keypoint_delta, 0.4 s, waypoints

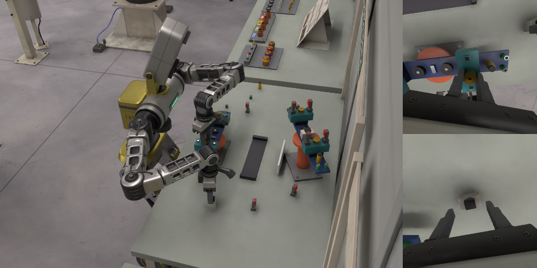R -30 1292 1163, 0 100 0, -6 0 -100, 66. L -44 1204 1386, 0 100 0, -60 0 -80, 25. Base. Camera 2206, -3 64 76, 100 5 0

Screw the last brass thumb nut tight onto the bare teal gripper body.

R500500500 L501500501472500532527500466
